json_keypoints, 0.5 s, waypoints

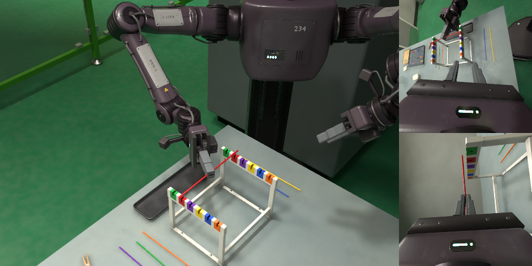R 615 -231 160, 95 30 0, 0 0 -100, 3. L 609 41 276, -18 -69 -71, -59 65 -48, 32. Camera 1443 -227 991, -76 -3 -65, -4 100 0
{"right": {"points": [500.9, -266.6, 159.7, 615.4, -230.6, 171.2, 615.4, -230.6, 148.5]}, "left": {"points": [630.7, 123.1, 360.7, 594.1, 57.6, 263.6, 624.7, 24.1, 288.3]}}

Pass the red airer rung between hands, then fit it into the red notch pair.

{"right": {"points": [500.2, -266.0, 153.8, 614.6, -230.0, 163.9, 614.7, -230.0, 143.9]}, "left": {"points": [631.0, 123.1, 360.3, 594.3, 57.7, 263.2, 625.0, 24.2, 287.9]}}
